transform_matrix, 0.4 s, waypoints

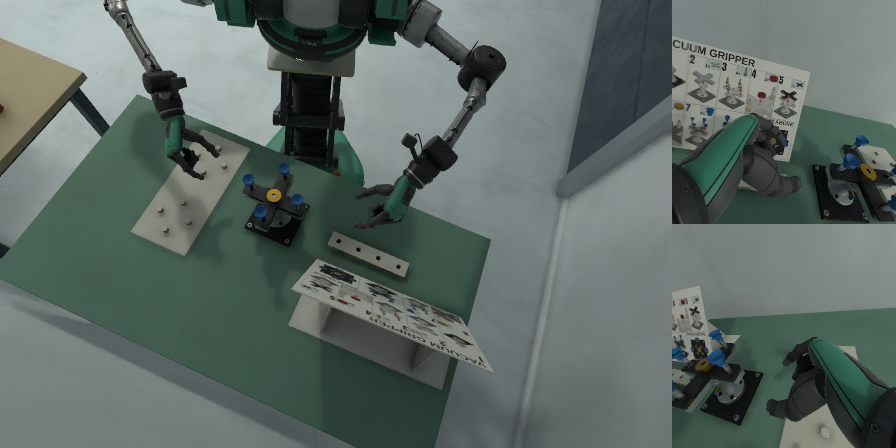R 492 -242 142, 27 71 -65, 93 -36 0, 38, tips 15 10 125, 15 83 126, 7 43 74, -10 40 66, -21 39 59. L 617 151 200, -2 -77 -64, -100 3 0, 39, tips 15 -9 124, 15 -84 125, 7 -43 75, -10 -40 66, -22 -39 60. Base. Camera 983 50 1004, -38 5 -92, -4 100 8
right matrix: 0.238 0.931 0.275 0.492 0.602 -0.364 0.711 -0.242 0.762 -0.004 -0.647 0.142; gripper: 0.038; thumb: 0.015 0.010 0.125; index: 0.015 0.083 0.126; middle: 0.007 0.043 0.074; ring: -0.010 0.040 0.066; little: -0.021 0.039 0.059
left matrix: -0.015 -1.000 -0.020 0.617 -0.639 0.025 -0.769 0.151 0.769 0.002 -0.639 0.200; gripper: 0.039; thumb: 0.015 -0.009 0.124; index: 0.015 -0.084 0.125; middle: 0.007 -0.043 0.075; ring: -0.010 -0.040 0.066; little: -0.022 -0.039 0.060
base: 0.000 0.000 0.000

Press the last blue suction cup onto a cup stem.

right matrix: 0.242 0.926 0.288 0.492 0.596 -0.377 0.709 -0.278 0.766 0.000 -0.643 0.170; gripper: 0.039; thumb: 0.015 0.009 0.125; index: 0.015 0.084 0.126
left matrix: -0.014 -1.000 -0.019 0.617 -0.638 0.023 -0.770 0.151 0.770 0.002 -0.638 0.200
